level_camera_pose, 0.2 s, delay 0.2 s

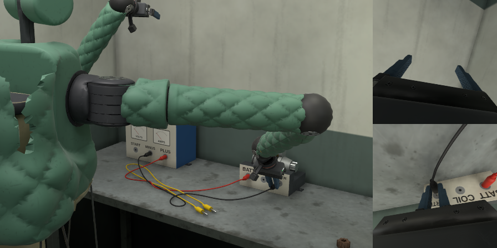R 339 810 1982, 28 86 42, -83 0 56, 16. L -170 194 2261, 32 32 89, -94 0 34, 110. Base. Camera 867, 0 28 96, 100 0 0
R585702745528586542417500556016 L457548815532532589406500534110 B500500500

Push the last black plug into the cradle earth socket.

R588702750528586542417500556000
